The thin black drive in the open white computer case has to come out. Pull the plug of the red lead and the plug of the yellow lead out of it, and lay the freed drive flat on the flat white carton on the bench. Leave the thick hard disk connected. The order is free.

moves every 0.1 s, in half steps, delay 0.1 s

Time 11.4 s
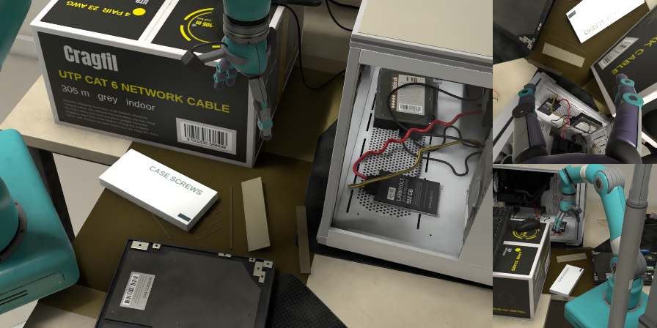C547 R503658430500600500452500588106t500437622i510562623m490562623e444582406

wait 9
R500498500500504500500t500501500i500499500m500499500
R503492499500526500500t500509500i500491500m500491500
R504484498500548500500t500512500i500488500m500488500
R505480499500562500500t500511500i500489500m500489500
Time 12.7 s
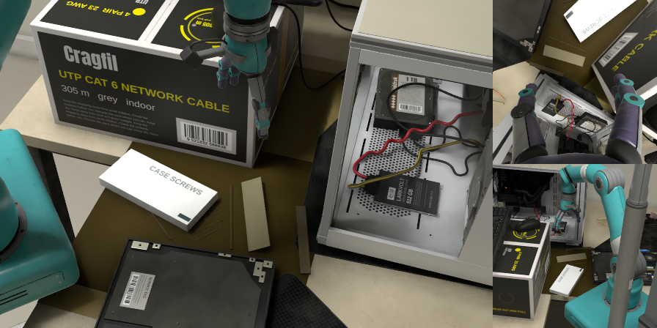C547 R503657430500600500468500595096t500444623i510555624m490555624e444582406

R504478498500568500500t500509499i500490499m500490499
R505478499500570500500t500507499i500490497m500490497
R505480499500568500500t500506499i500489494m500489494
R505480499500568500500t500506498i500487488m500487488
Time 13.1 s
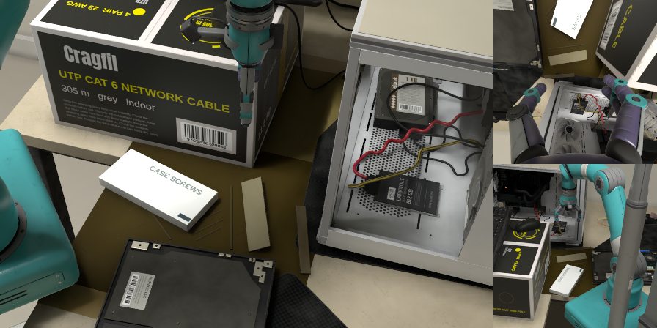C547 R504652430500600500517500599073t500454622i510541621m490541621e444582406

R505478499500570500500t500507496i500489488m500489488
R505478499500570500500t500507493i500496494m500496494
R505482499502568501500t500508491i500497496m500497496
R507486500502568501500t500504494i500499498m500499498
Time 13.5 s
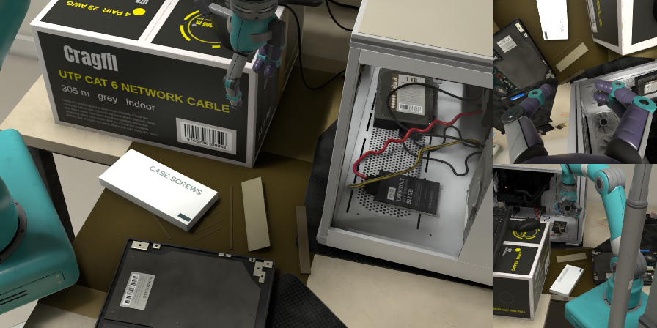C547 R505648429500600500557500582056t500461617i510532611m490532611e444582406

R507488500501568498500t500503496
R509490501501568498500t500501497
R508492502504568498500t500503497
R511496502505568499500t500503498
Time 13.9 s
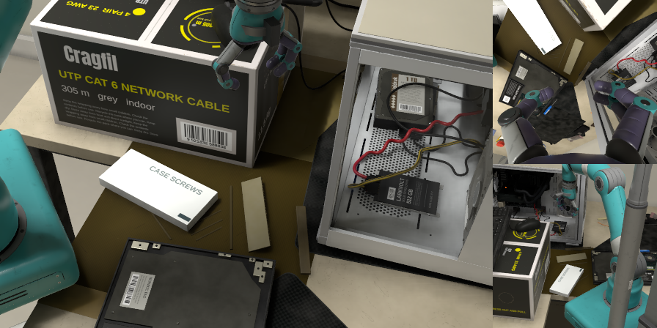C547 R507646430501600502592498539049t500466610i510530609m490530609e445582406

R511498502505568499500t500503501i500497499m500497499
R512502503504570498500t500500501i500501500m500501500
R513504505505570496500t500501498i500501500m500501500
R513508505506568497500
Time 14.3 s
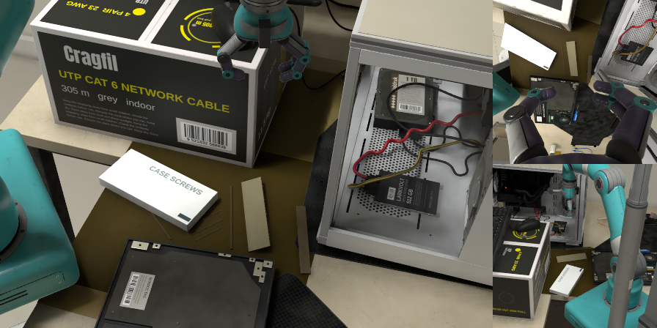C547 R510646430504600504599496490047t500468610i510530609m490530609e446583405

R513510505508568495500t500501498
R516514505506568494500
R515514506506568494500
R517516507508568495500
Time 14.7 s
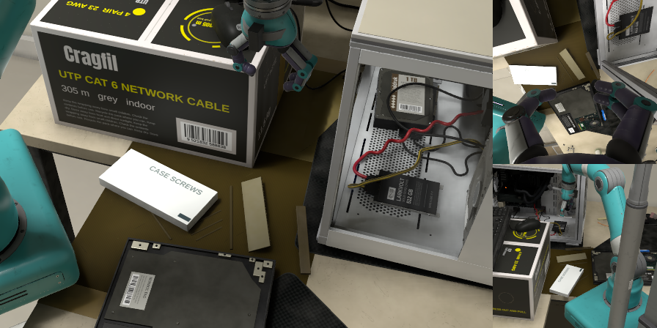C547 R513648431510599505583495444047t500469608i510531609m490531609e446583406

R517518507509568493500
R519520507507568492500
R522522506507570492500
R529528506507568492500
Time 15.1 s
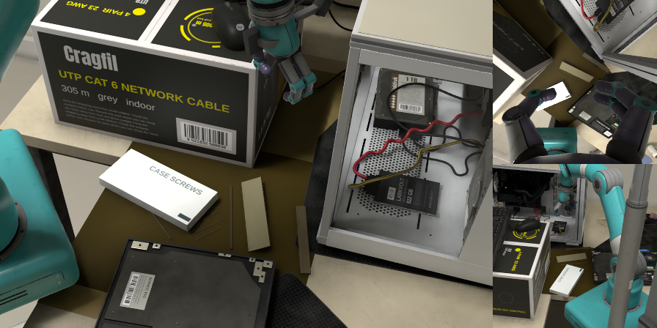C547 R517653433516599503546496411047t500469608i510531609m490531609e447584407

R536536505506568490500
R548548505504562486500
R559558502502554485500
R566564499499538486500
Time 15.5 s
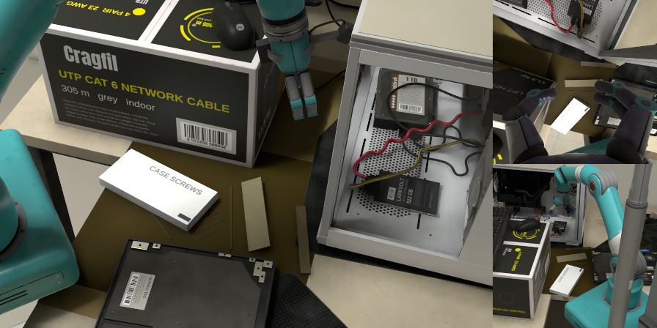C547 R527662433525597497502496400047t500469608i510531609m490531609e454590411

R565564497496522484500
R566564495493512484500
R566564495493506484500
R566564495494504487500
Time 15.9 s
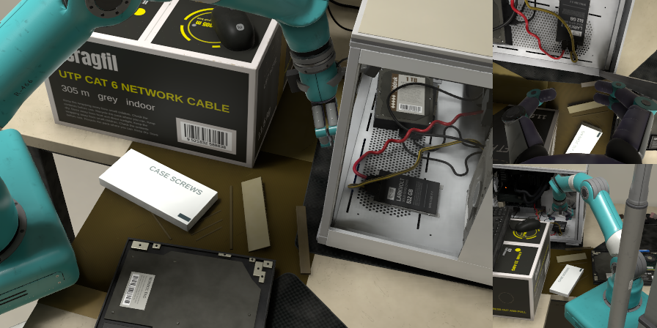C547 R540676432533594490490493401047t500469608i510531609m490531609e464601414

R563562496494504487500
R554552495494504487500
R540540496494504490500
R523520497497502494500
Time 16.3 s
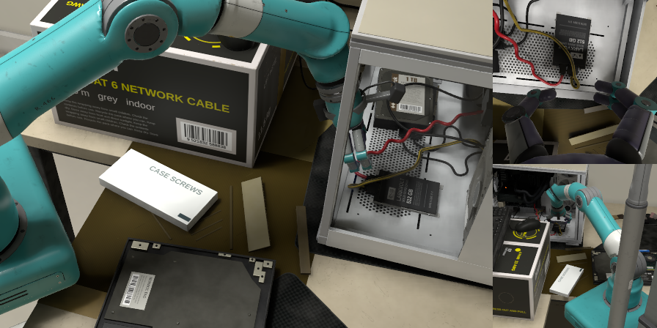C547 R551686431540591485486490401047t500469608i510531609m490531609e471614417

hold
R503500499
hold
R502504501
R506520501
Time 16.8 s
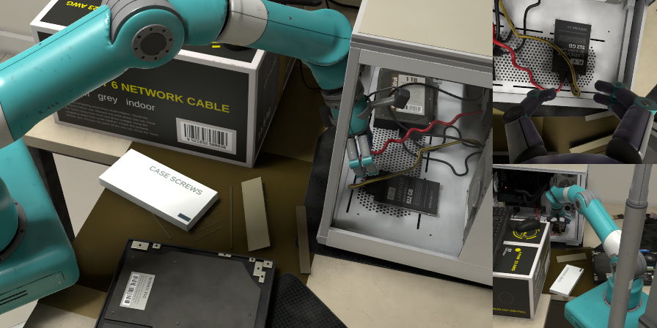C547 R553687431541590484486489402047t500469608i510531609m490531609e472615417

R514538504
R518552506
R518554506
R511544504
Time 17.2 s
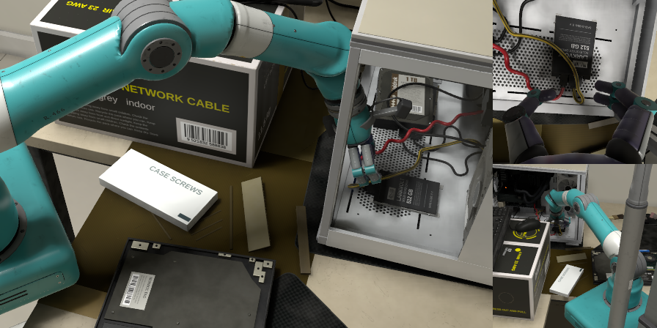C547 R555696432541590484486489402047t500469608i510531609m490531609e475625418

R506528501
R502518501
R500514500
hold
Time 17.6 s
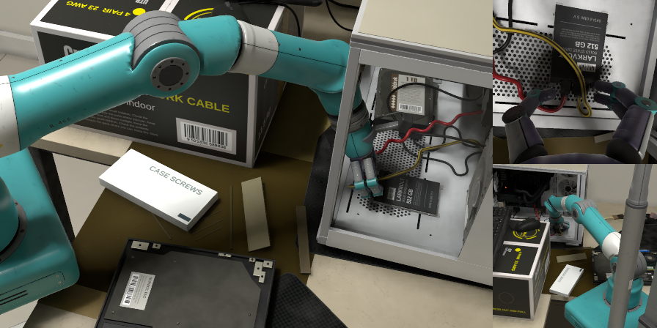C547 R557701432541590484486489402047t500469608i510531609m490531609e476628418

R500502500
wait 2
R500502500
R500506500
hold
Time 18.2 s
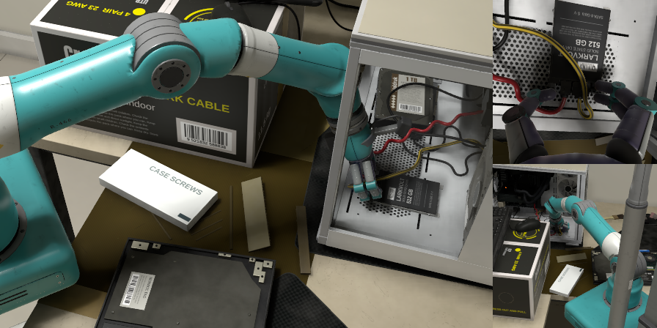C547 R557703432541590484486489402047t500469608i510531609m490531609e476629419

hold
hold
R500504500
R500506500
hold
Rt500499501
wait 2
R504502498
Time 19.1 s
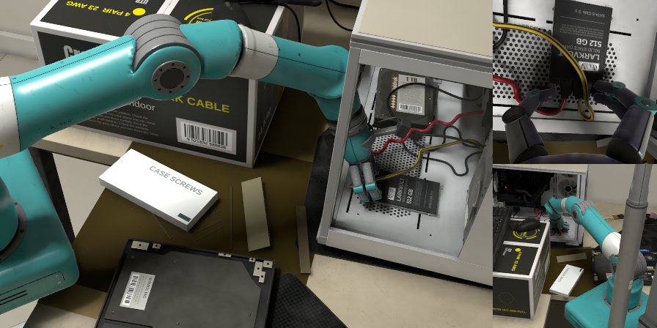C547 R557703433541590485486490401047t500469608i510531609m490531609e476629419

R506500497500502500500t500498501
R506500497
Rt500499501
R503502499
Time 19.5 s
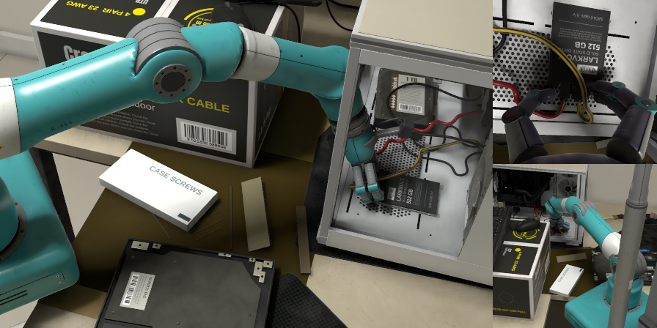C547 R558703432541590485485490402048t500468608i510531609m490531609e476630418

hold
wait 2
Rt500504500i500495500m500495500
hold
Rt500504500i500495500m500495500
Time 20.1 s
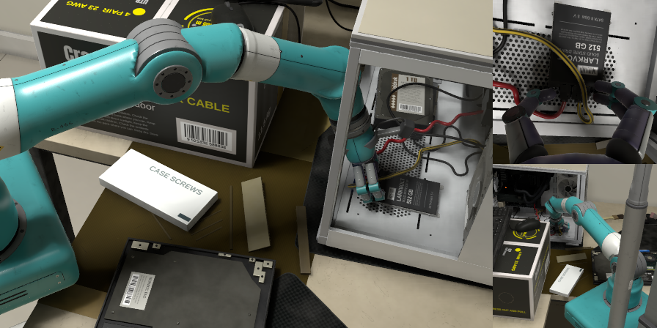C547 R558703432541590485485490402045t500469608i510529609m490529609e476630418

Rt500505500i500495500m500495500
Ri500495500m500495500
Rt500504500i500495500m500495500
Rt500498500i500495500m500501500
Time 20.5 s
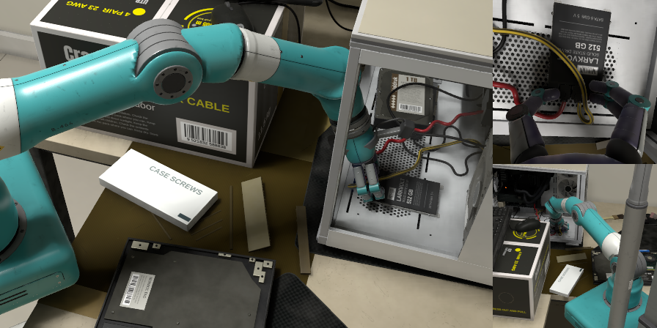C547 R558703432541590485485490402035t500474608i510523609m490524609e476630418

Ri500495500m500501500
Ri500495500
Ri500495500
Ri500495500
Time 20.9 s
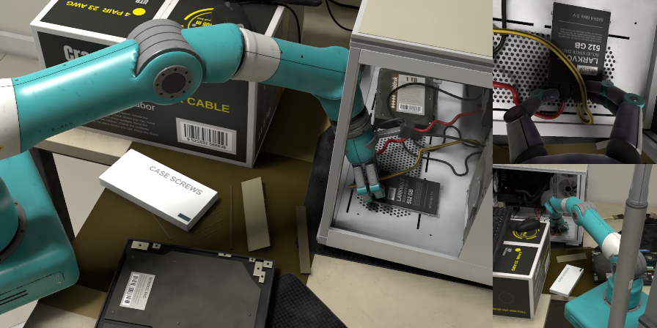C547 R558703432541590485485490402034t500473608i510518609m490525609e477631418

Ri500495500
Ri500495500
Ri500495500
Ri500495500
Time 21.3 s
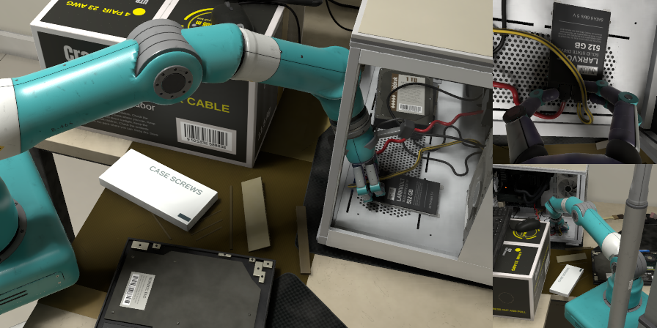C547 R558703432541590485485490402031t500472608i510512609m490525609e477631418

Ri500495500
Ri500495500
Ri500495500
Rt500501500i500497500
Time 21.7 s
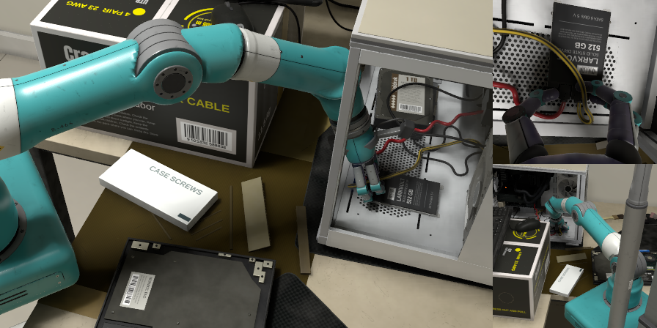C547 R558703432541590485485490402029t500472608i510507609m490525609e477631418

Rt500510498i500497497m500494498
Rt500515496i500494496m500491497
Rt500512497i500495497
Rt500511496i500496498m500490497
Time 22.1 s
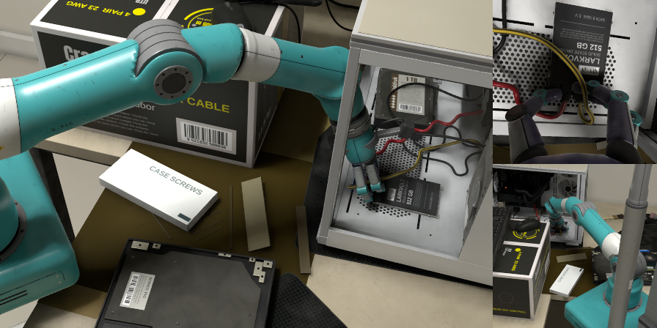C547 R558703432541590485485490402022t500477608i510502607m490525609e477631418

Rt500513494i500496498m500486496
Rt500515493i500495498m500485495
Rt500517491i500494497m500483494
Rt500517491i500494497m500481493
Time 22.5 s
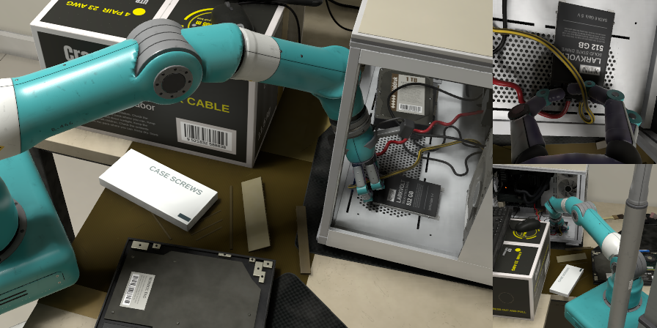C547 R558703432541590485485490402016t500480608i510496604m490526610e476631418

Rt500517490
Rt500517490i500497499m500479492
R500500500t500518489i500497499m500478491
Ri500498500
Ri500498500m500477491
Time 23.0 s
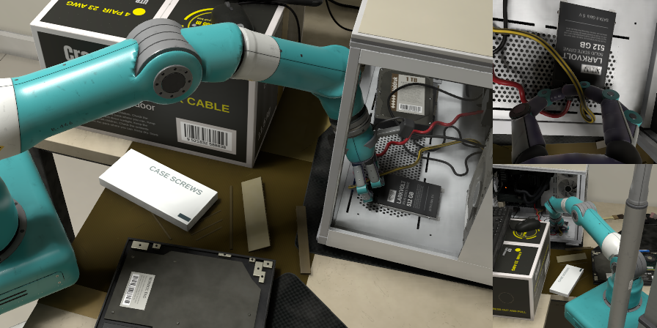C547 R558703432541590484485490402014t500482609i510492602m490527611e476630418

Rt500518488i500498500m500476491
Rm500476490
Ri500498499
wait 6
R497496501
R495492501
R483492506500498500500m500475490
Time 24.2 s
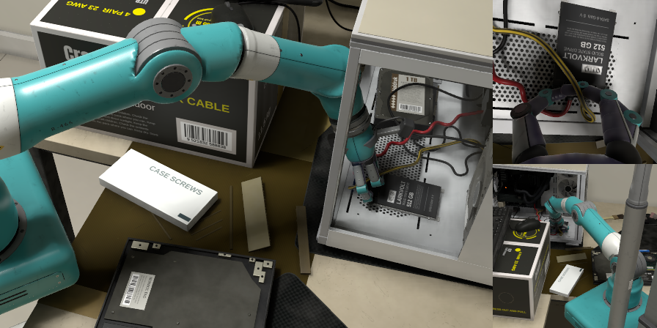C547 R557702432541590484485490402012t500483609i510491603m490528611e476630418

R473496510500496500500
R468498511500494500500
R469498509
R469498509500496500500m500475489
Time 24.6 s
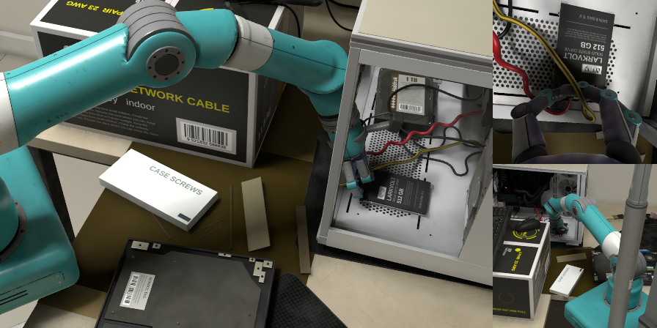C547 R552702434542590486488490401012t500483609i510491603m490528612e473621419

R472500509500496500500
hold
R493500500
R498500499
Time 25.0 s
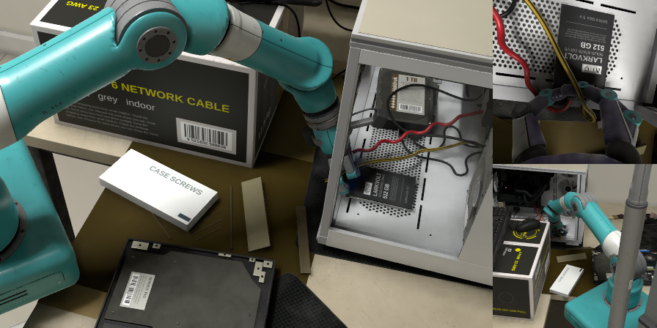C547 R548702436542590486490490401012t500483609i510491603m490528612e472618420

hold
hold
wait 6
R500502500
R500506500
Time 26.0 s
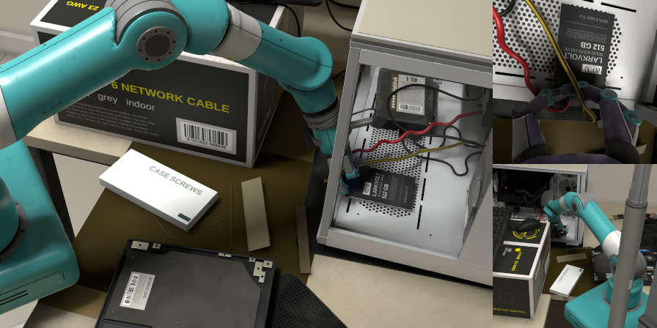C547 R548702436542590486490490401012t500483609i510491603m490528612e472618420

R498508499
R497510498497498501500
R496510500
R493510500
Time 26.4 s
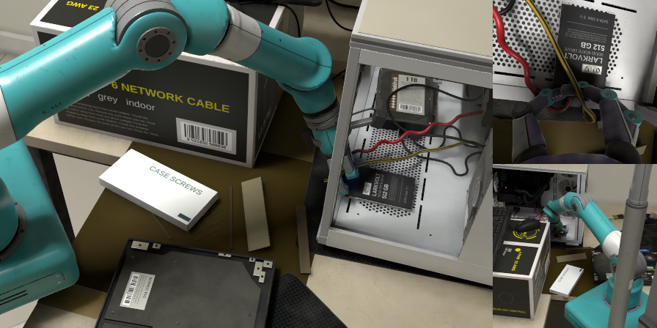C547 R548702436542590486490489401012t500483609i510491603m490528611e472618420

R490510501
R487510502
hold
hold
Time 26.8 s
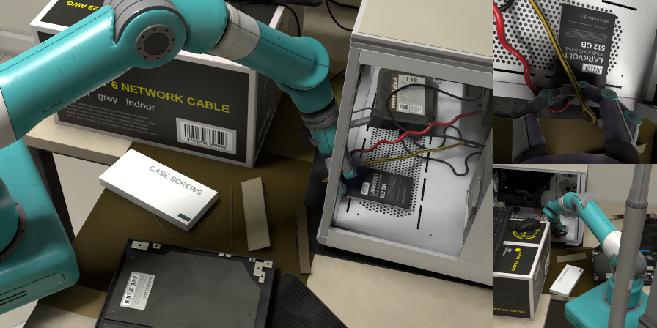C547 R547702436542590486490489401012t500483609i510491603m490528611e471618421

hold
hold
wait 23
R492510502
R489510503
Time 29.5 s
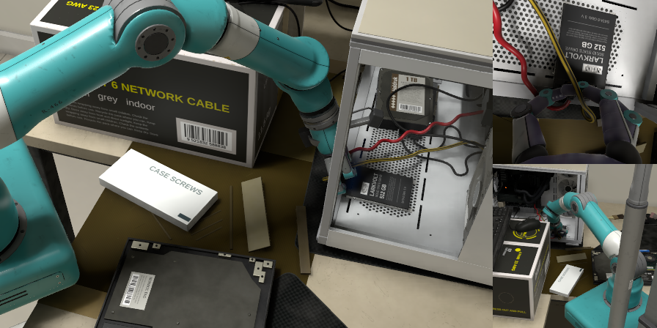C547 R547702436542590486490489401012t500483609i510491603m490528611e471618421

R487510502
R487510502
R490508501
hold
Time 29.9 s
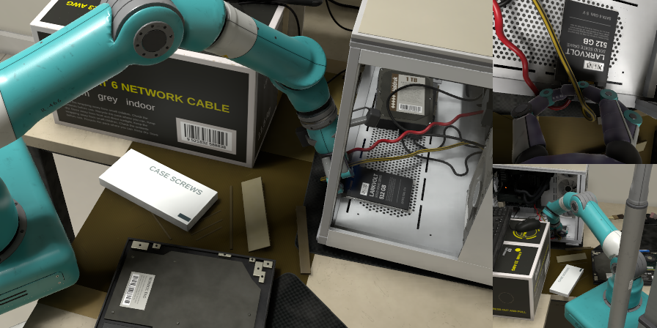C547 R546702436542590486491489401011t500484609i510491603m490528611e471617421

hold
hold
hold
hold
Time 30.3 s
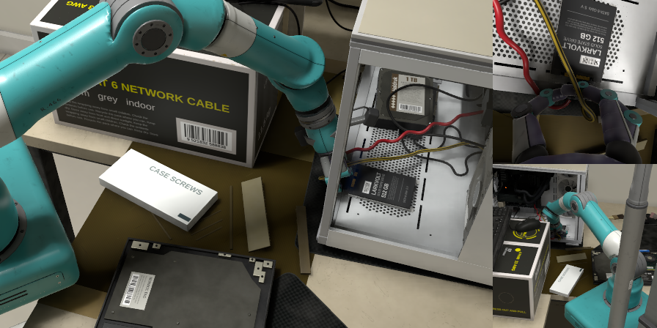C547 R545702437542590486491489401011t500484609i510491603m490529611e471616421

R498510499
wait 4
R500498507
R501490517501496503500
R506488534501484503500
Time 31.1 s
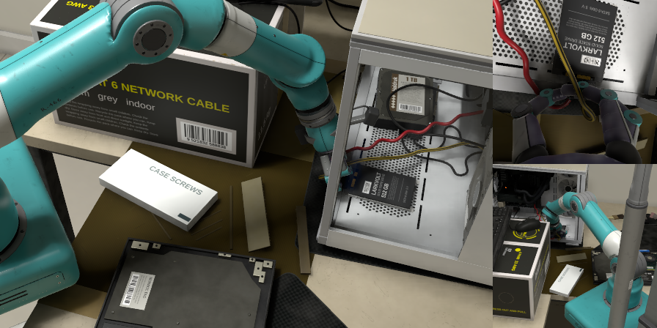C547 R545701438541590486491489401011t500484609i510491603m490529612e470617421

R508492545501474505500
R511498553502468508500
R511502556501464510500
R511502556501464510500
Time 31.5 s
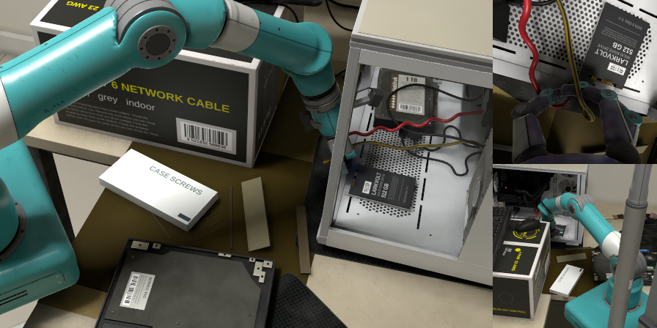C547 R547700448538592495513489401011t500484609i510491603m490529612e471622424

R511502553502466508500
R508508537501476505500
R503514518501486503500
R500512507
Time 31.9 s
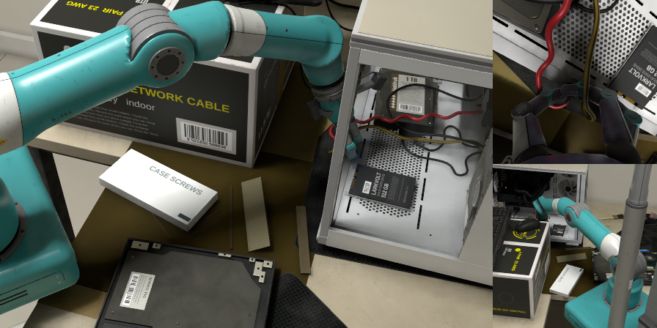C547 R549702456534594502530491405011t500484609i510491603m490529612e473631426

hold
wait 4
Rt500515489i500499500m500475491
Rt500508494i500510505m500482494
Rt500493501i500528510m500495500
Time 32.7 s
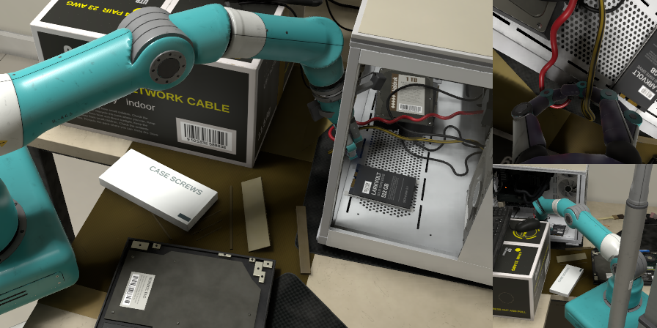C547 R549702456534594502531491405012t500484609i510492603m490529612e473631426

Rt500482503i500537510m500504501
Rt500480503m500506501
Rt500481502i500520502m500507501
Rt500492500i500520500m500506501
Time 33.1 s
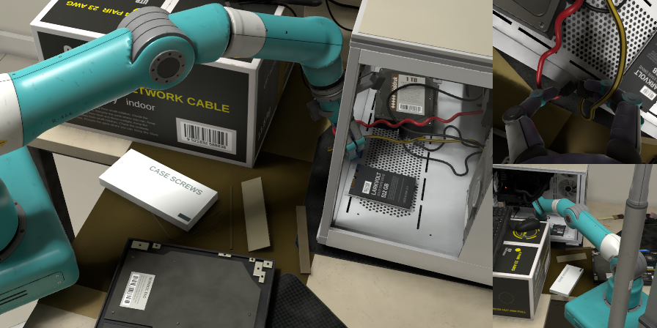C547 R548702457534594502531491405044t500468612i510521612m490532612e473631426

Rt500499500i500518500
Ri500515499
Rt500502500i500503500
Ri500496500
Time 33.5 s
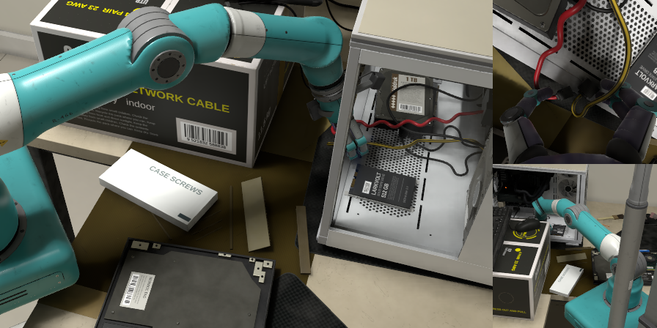C547 R548702457534594502531491405058t500465612i510540612m490534612e473631426

Rt500501500i500494501m500503502
hold
hold
hold
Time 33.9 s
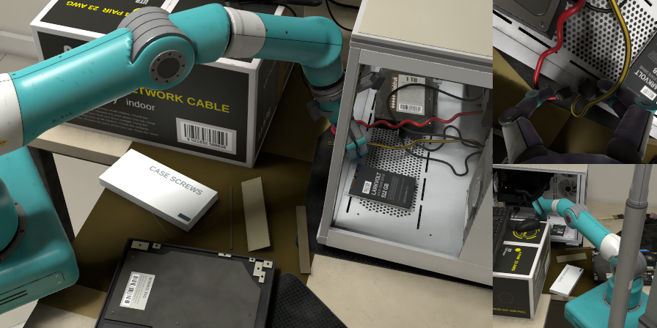C547 R548702457534594502531491405054t500465612i510534613m490533612e473631426

Rm500504502
Rt500498502i500503504m500508506
R502500497t500491509i500512510m500519511
R501498494t500484510i500516510m500525511
R502502492t500476508i500524506m500534504
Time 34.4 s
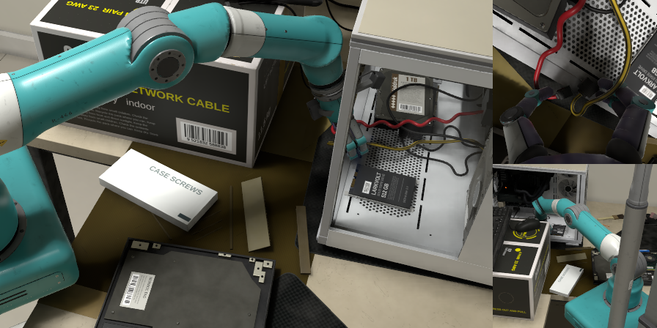C547 R548701457534594502531490405067t500460617i510542619m490541619e473630426

R501498494t500480503m500520500
R500494496t500485500m500509499
R499490495t500490498m500498501
R499492495m500495501
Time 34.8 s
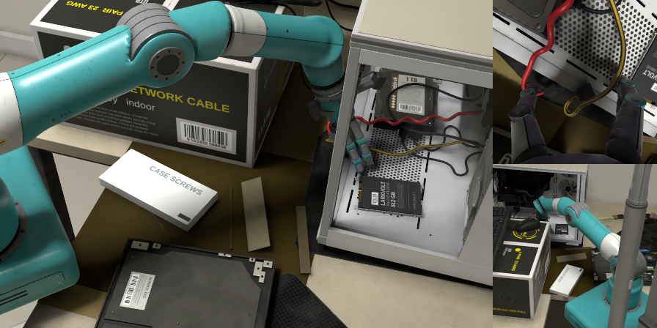C547 R548701456534594502531491405106t500439623i510562623m490568622e473629425

R499492495m500495501
R499492497
R498490496
R498482492t500500499
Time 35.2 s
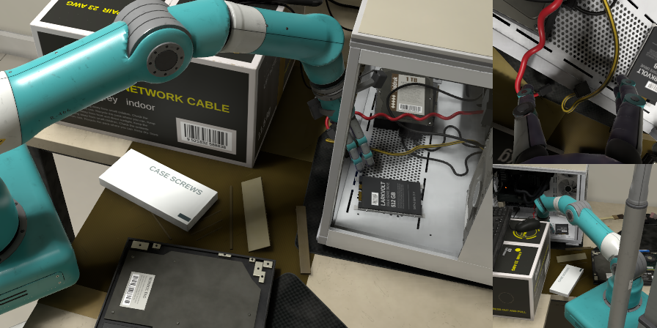C547 R548699455534594502531491405106t500433621i510562623m490562623e473626425

R497472489t500501500
R496462486500502500500
R497458482500504500500t500501500
R501464470501516498500t500501500
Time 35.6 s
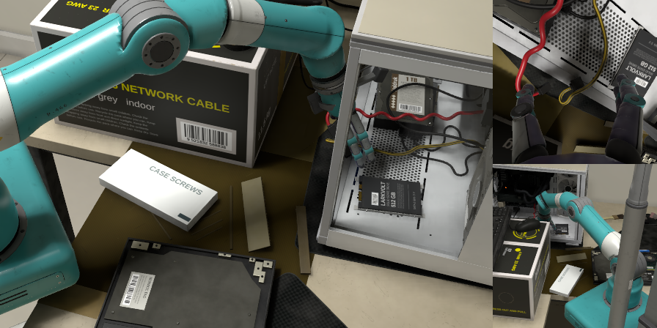C547 R548693452534594502530491405106t500435621i510562623m490563623e471620423

R506474462501528498500t500501501
R510486459504534498500t500501501
R513496462504536498500
R513500462501536498500
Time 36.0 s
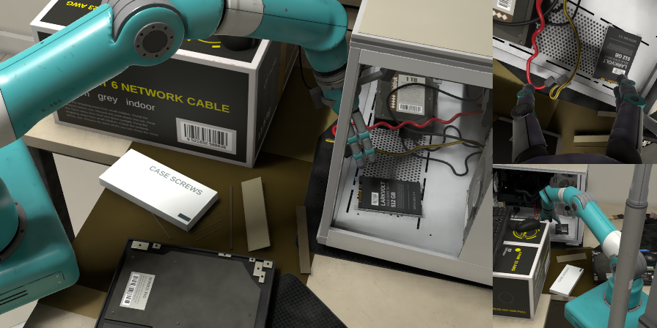C547 R549688446536593498514492401106t500435622i510562623m490563623e471617420

R513500462501538498500
R512500463502536497500
R510500467502532497500
R508500479501520498500
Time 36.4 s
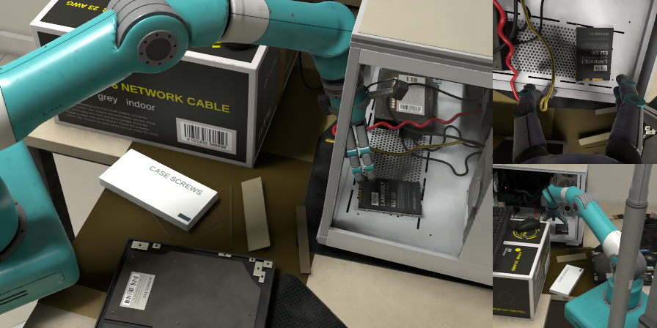C547 R552688437535593489484494401106t500436622i510562623m490563623e473619418

hold
hold
hold
hold
hold
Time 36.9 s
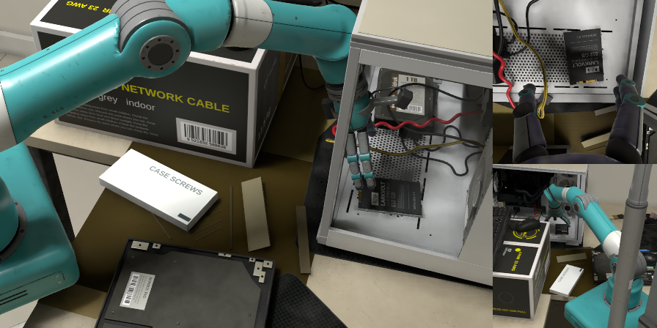C547 R552688435535593487478495403106t500436622i510562623m490563623e473619418

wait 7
R506506490498492499500t500508500i500492500m500492500
R515512479498484499500t500512500i500487500m500487500
R521514473499480497500i500488500m500488500
R520514475501480498500t500509499i500490500m500490500
R518518478501484498500t500507500i500495500m500496500
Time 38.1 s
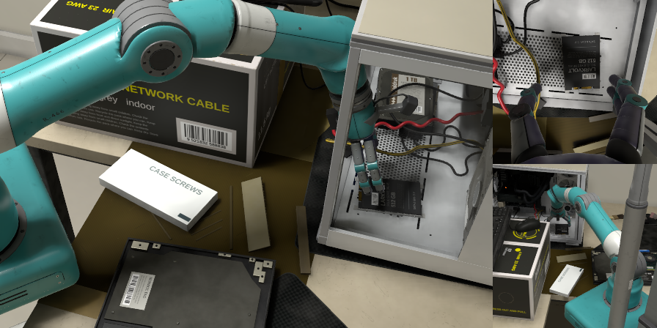C547 R555690431537592490489494401088t500447623i510550623m490550623e475620414

R515524483500490500500t500502501
R509530489500494500500t500509502i500489501m500489501
R506530494t500500499i500499500m500498500
R504526498t500501499
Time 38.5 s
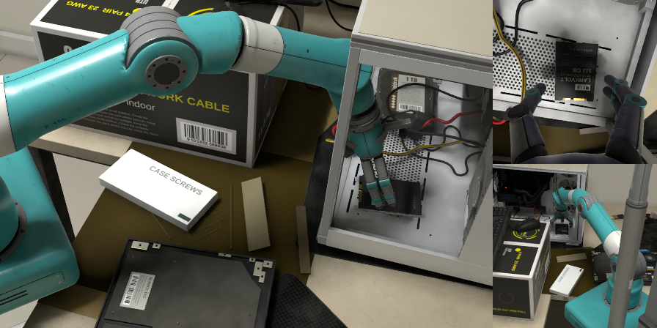C547 R558695427538592493496494400074t500454624i510543624m490543624e477624413

R504522498
R501518498
R500514500
R500512500
